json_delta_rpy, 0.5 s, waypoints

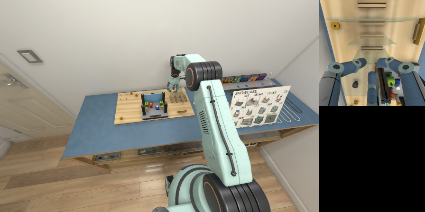R 661 7 137, 0 0 -100, -87 50 0, 26, tips 0 -21 146, 18 11 146, -18 11 146. Base. Head -7 53. Camera 41 200 764, 60 -8 -80, -13 -99 0

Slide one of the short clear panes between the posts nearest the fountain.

{"arm": {"position": {"x": 0.1, "y": 0.4, "z": -30.0}, "rotation": {"roll": 0.0, "pitch": 0.0, "yaw": 0.5}, "thumb": {"thumb_x": 0.0, "thumb_y": 0.4, "thumb_z": 0.0}, "index": {"index_x": 0.1, "index_y": 0.1, "index_z": 0.0}, "middle": {"middle_x": 0.0, "middle_y": -0.5, "middle_z": 0.0}}, "base": {"forward": 0.0, "left": 0.2, "turn_left": 0.0}}
